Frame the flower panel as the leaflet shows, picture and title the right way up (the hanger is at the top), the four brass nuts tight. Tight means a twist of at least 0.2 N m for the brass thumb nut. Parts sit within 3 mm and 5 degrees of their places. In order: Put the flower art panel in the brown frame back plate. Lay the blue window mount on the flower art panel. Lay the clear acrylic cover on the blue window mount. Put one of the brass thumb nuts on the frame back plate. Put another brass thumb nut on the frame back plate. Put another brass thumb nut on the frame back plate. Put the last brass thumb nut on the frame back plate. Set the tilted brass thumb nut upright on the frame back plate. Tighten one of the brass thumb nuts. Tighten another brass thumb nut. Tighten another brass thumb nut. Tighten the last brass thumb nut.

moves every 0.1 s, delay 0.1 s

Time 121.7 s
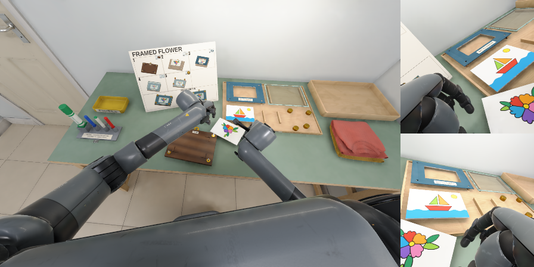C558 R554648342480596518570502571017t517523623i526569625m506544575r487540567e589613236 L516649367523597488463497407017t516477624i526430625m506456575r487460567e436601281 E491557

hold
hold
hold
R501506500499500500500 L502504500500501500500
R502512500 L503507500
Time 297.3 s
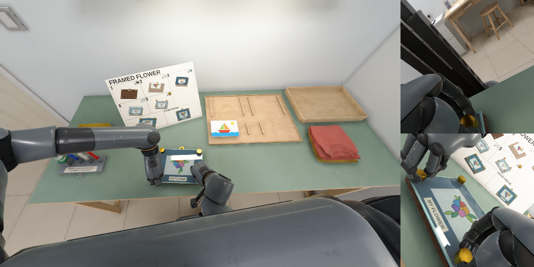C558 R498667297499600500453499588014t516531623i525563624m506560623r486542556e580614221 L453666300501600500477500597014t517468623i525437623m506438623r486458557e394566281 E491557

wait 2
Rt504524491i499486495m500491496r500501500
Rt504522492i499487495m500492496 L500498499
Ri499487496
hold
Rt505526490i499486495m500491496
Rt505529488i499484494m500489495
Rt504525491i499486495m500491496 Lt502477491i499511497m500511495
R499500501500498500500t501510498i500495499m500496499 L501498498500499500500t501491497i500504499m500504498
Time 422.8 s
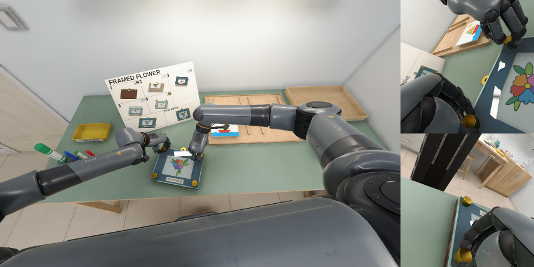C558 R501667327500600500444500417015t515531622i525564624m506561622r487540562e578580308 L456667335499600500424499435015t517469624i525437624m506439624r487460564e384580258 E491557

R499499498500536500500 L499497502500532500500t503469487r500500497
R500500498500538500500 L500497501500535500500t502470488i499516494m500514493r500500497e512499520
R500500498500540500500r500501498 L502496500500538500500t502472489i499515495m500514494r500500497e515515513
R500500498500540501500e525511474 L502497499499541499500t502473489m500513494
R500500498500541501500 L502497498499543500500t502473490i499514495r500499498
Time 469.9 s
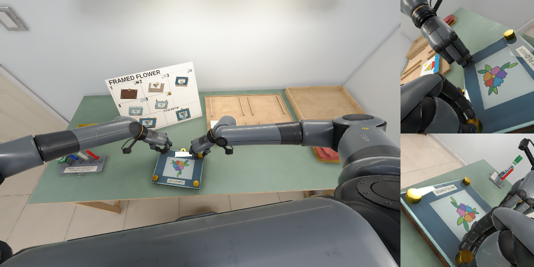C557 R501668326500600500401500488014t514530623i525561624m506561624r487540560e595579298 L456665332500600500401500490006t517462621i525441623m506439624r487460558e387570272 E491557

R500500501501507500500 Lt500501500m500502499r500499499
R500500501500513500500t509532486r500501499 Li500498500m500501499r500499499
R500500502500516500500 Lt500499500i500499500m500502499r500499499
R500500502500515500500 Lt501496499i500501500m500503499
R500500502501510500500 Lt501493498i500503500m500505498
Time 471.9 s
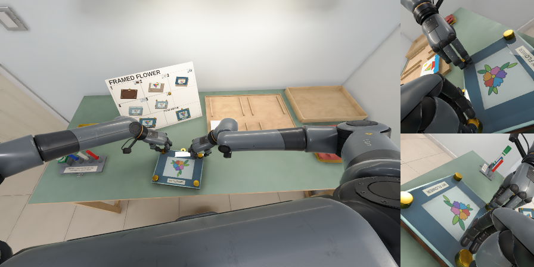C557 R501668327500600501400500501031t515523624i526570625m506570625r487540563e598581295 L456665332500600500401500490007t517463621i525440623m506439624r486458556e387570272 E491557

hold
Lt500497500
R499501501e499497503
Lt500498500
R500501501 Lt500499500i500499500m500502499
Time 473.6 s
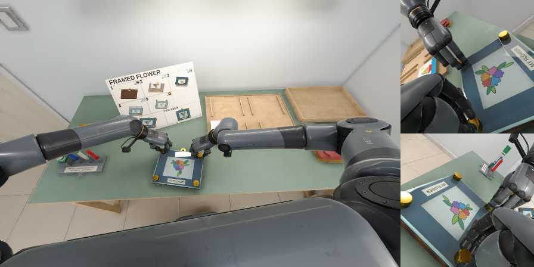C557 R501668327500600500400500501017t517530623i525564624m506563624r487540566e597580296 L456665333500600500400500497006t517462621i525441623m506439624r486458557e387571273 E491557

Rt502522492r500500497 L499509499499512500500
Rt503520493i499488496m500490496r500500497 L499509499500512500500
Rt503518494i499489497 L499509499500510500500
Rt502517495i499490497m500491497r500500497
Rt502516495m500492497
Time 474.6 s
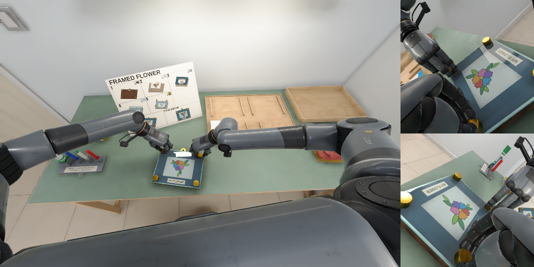C557 R501668327500600500400500501017t517530623i525564625m506562625r487541558e597580296 L456665333500600500402500519005t518462621i525441623m506439624r486458557e391573276 E491557

Rt501511496m500494497r500501499 L497519497499517500500
Rt501510497i499493498r500501499 L497519497499513500500e512508509
hold
Rt501512497i499492497 L497519497498502500500
Rt501514496i499491497m500492497
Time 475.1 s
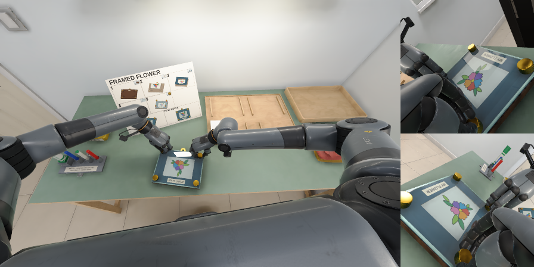C557 R501668328500600500400500501017t517530623i525564625m506563624r486543556e597580297 L456665333500600501408500540005t518462621i525441623m506439624r486458557e395574280 E491557

Rt502515496 L497519497499501500500
Rt502516495i499490497
Rm500491497 L497521496499504500500
L496525496499510500500
Rm500491496 L496527495498514500500
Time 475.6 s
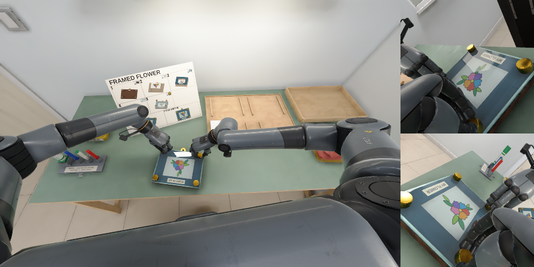C557 R501668328500600500400500501016t517530623i525564625m506563625r486543556e597580297 L456665333500600501409500542005t518462621i525441623m506439624r486458557e395574281 E491557

R499502503 L499502503500500500500
L499502503500495500500
hold
Rm500494497
L500503501500500500500
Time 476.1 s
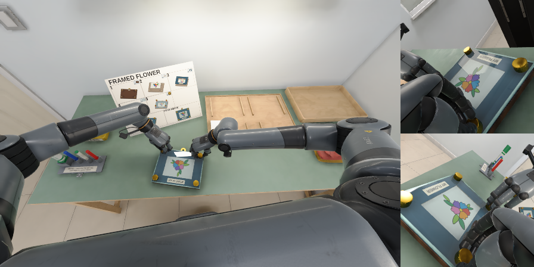C558 R501668327500600500400500501016t517530623i525563624m506561624r486543556e598580296 L457664333500600501412500547005t517462621i525441623m506439624r486458557e397574280 E491557

Lt503478490
R500500501t502517495m500492497 L500502501t502483493i499507497m500510495r500500501
Lt500499500i500498500m500501499r500501505
L500501501500499500500t500512502i501491501m500493500r500500507
L500501501500497500500t500515503i501489502m500491501r500502507
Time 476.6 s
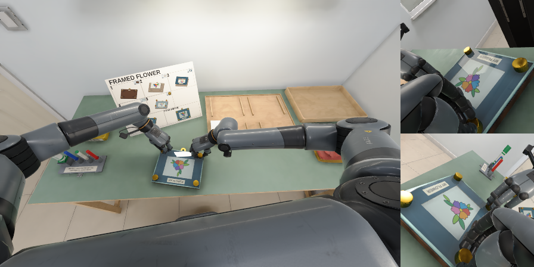C558 R501668327500600500400500501016t517530623i525563625m506562624r486543556e597580296 L456665333500600500412500547006t517462621i525440623m506439624r487458558e396574281 E491557

L500501500500495500500t499517503i501489502m500491501r500501505
L499501499500493500500t499512501i500496500m500496500r500501503
L499501499500486500500t500503500m500499500
L500502498500479500500t500499500i500501500e487495488
Rt501516495m500494497 L500502497500472500500
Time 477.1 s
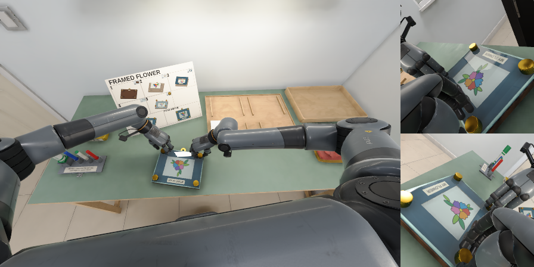C558 R501668327500600500400500501016t517530623i525563625m506561624r486543556e597580296 L456665333500600500406500535033t517479624i526429624m506430624r487460566e394574278 E491557

L499501499500467500500t500498500
L500501499500476499500
hold
L500501500
L500501501500500500500
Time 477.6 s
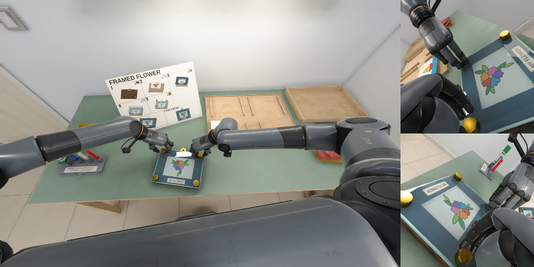C558 R501668327500600500400500501016t516530623i525563625m506562624r486543556e597580296 L456666332500600500400500494031t517477624i526430625m506430625r487460566e387571271 E491557

hold
hold
hold
L501501502
L501502502
L501503501
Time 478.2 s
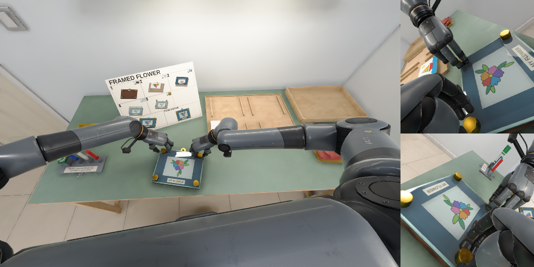C558 R501668327500600500400500501016t516530623i525563625m506562624r486543556e597580296 L456666333500600500400500493031t517477624i526430625m506430625r487460566e388572272 E491557

L500503500
Rt502517495i499490497m500493498 L500503500
hold
L500502500
hold
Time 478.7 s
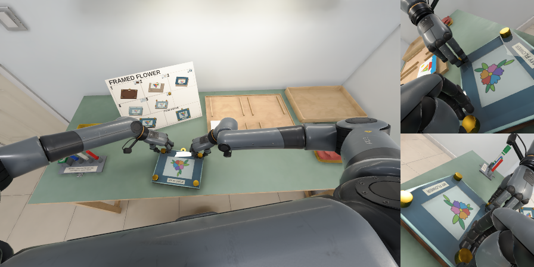C558 R501668327500600500400500501016t516530623i525563625m506561624r486543556e597580296 L456667333500600500400500494031t517477624i526430625m506430625r487460566e388573272 E491557

R500500500t502516495m500494497 L500500500
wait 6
L500499500500500501500t500497500i500502500m500502500
L500498500500501501500t500494500i499505500m500505500
L500499500i499505500m500505500
L500501500500502500500t500495500i499506500m500505500
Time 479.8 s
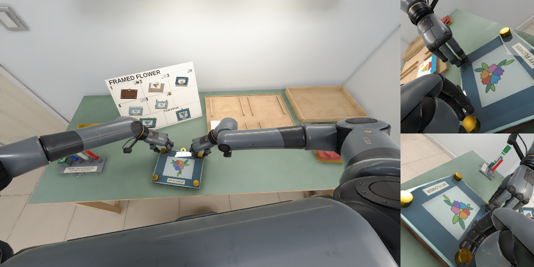C558 R501668327500600500400500501016t516530623i525563625m506562624r486543556e597580296 L456667333500600500400500494026t517474624i525432625m506432625r487460566e388572272 E491557

L500502500500503500500t500500499i499506500m500505500
L500501500500503500500i500501500m500505500
L500501500500504500500m500505500
L499501500500506500500t500499500i500503499m500501500
L499501500500509500500t501487497i499509497m500505497r500500499
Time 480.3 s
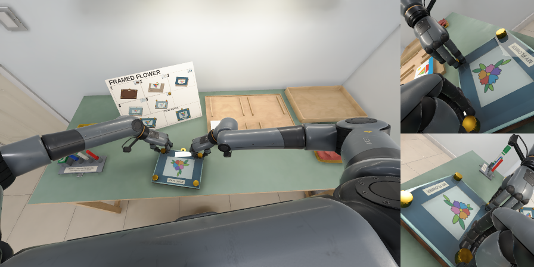C558 R501668327500600500400500501016t516530623i525563625m506562624r486543556e597580296 L457667333500600500400500499019t517473623i525436625m506439625r487460566e389573273 E491557

L499501500500511500500t502475492i499516495m500510494r500500497
L499500500500512500500t504467487i498519493m500515492
L500500499500511501500t503469487m500513493r500500497
L500500499500507501500i498520493m500513494r500500497
Lt503469487m500511495
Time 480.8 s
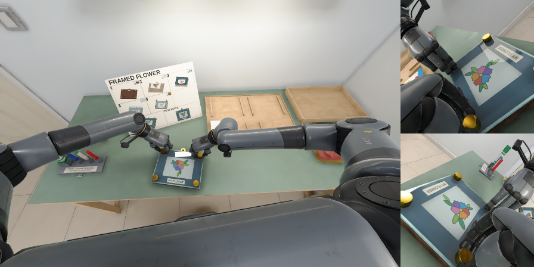C558 R501668327500600500400500501016t516530623i525563625m506562624r486543556e597580295 L456667333500600500402500519015t517470623i525437625m506442623r487459563e392575275 E491557

Lr500500497
hold
L500500499500502501500r500499497
L500500499500506501500
L500500499500510501500
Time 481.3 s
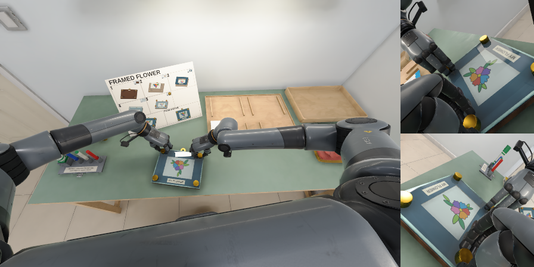C558 R501668327500600500400500501016t516530623i525563625m506562624r486543556e597580295 L456667333500600500402500521014t517470623i525437625m506442624r487459559e393575276 E491557

Rt503516496 L500500499501512501500r500499498
L500500499501512501500
L500500499500508501500
L499501499500504501500
Rt502514496i499491497m500494498
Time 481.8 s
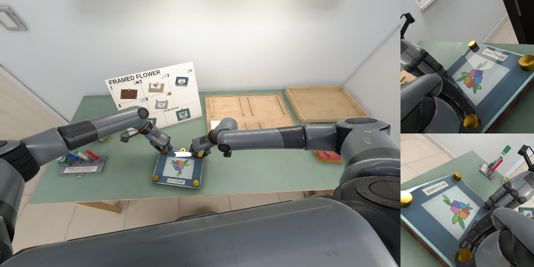C558 R501668327500600500400500501016t517530623i525563625m506562624r486543556e597580295 L456667333500600500408500538014t518470623i525437625m506443623r486458556e396576278 E491557

Rt502513496m500495498
Rt501511496
Rm500495498 L500500499501503501500
L500500499501507501500
Rt502515496i499490497m500493498 L500501499500509501500e506497507
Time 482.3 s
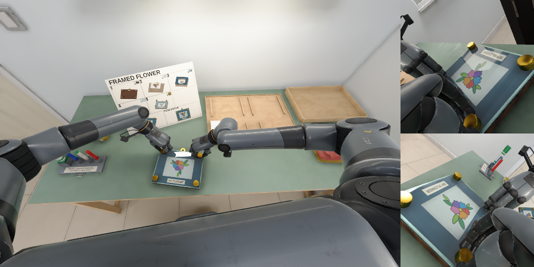C558 R501668327500600500400500501016t517530623i525564624m506562624r486543556e597580295 L456667333500600500408500540014t518470623i525436625m506443623r486458556e396576279 E491557

Rt502518495i499489497m500492497 L499501499500508501500t500469487i498521492m500508496r500499500
Rt502519494i499488496 L499500499501505501500
Rt502517494
Rt501516495i499488496
Rt501515495i499489496m500493497
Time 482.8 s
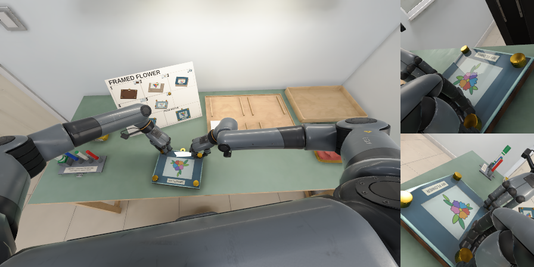C558 R501668327500600500400500501015t517531623i525564624m506562625r486543556e597580295 L456667333500600500413500549014t518470623i525436625m506443623r486457556e398576281 E491557

Rt501514496i499489497 L500501499500502501500
Ri499490497 L499501499500505501500
L499501499500507501500
L499501498501505501500
Rm500494498
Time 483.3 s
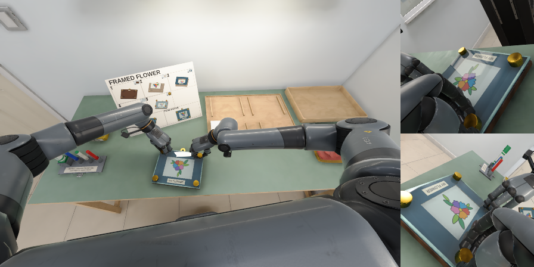C558 R501668327500600500400500501016t517531623i525564625m506562625r486543556e597580295 L456667333500600499416500554014t518470623i525436625m506443623r486457556e400576282 E491557

Rt501513496 L499501499500501500500
hold
hold
L499501498501504501500
L499501498501507501500t499469487
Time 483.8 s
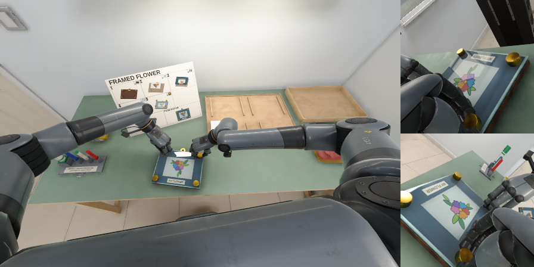C558 R501668327500600500400500501016t517530623i525564625m506562625r486543556e597580295 L456667333500600500417501555014t518470623i525436625m506443624r486457556e400576282 E491557

L499501499500508501500
L499501499500508501500
Lt507472489i498522492
Lt512475490i498527490m500507497
Li498522493m500510496
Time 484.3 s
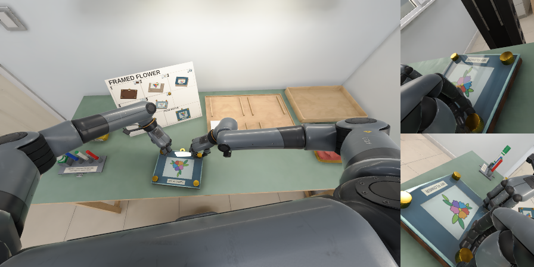C558 R501668327500600500400500501016t517531623i525564625m506563625r486543556e597580295 L457667333500600500424500564002t507461620i525437625m506447621r486457556e402577284 E491557

Rm500491496
L494500501t510480491i498518493m500513494
Ri499487496m500489495 Li498519492m500514493
L500500500500500500500t510479490
Lt510479490i498519492
